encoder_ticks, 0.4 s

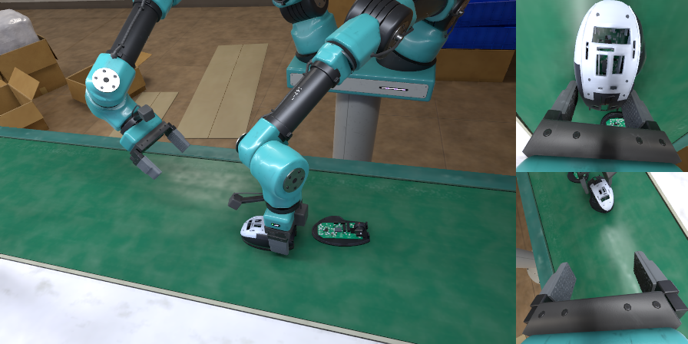R joints 13 54 59 28 69 72, 750 -330 139, 10 71 -70, 99 -14 1, 94. L joints -20 80 47 -21 62 -58, 797 -38 24, 0 0 -100, -100 0 0, 70. Camera 1246 134 648, -67 -32 -67, -35 93 -10
2201,2666,2724,2367,2830,2871,94,1817,2960,2579,1806,2756,1386,70

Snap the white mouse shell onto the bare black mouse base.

2201,2666,2724,2367,2831,2871,94,1820,2968,2576,1805,2750,1386,61
